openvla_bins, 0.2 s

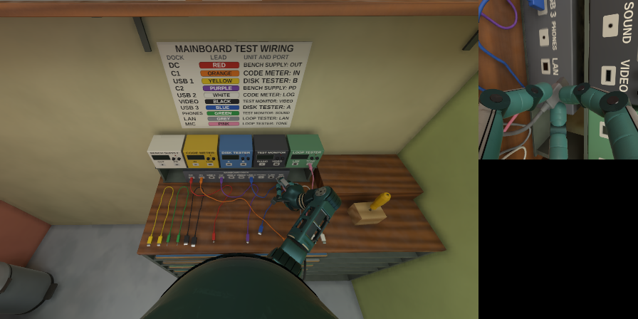R 182 101 823, -27 -36 89, 51 -84 -19, 11, tips 0 -16 152, 8 5 150, -13 8 153. Base. Head 0 50. Camera 807, 0 -64 -77

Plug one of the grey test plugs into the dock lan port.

118 131 151 107 137 171 0 128 128 128 128 128 128 128 128 128 128 128 128 128 128
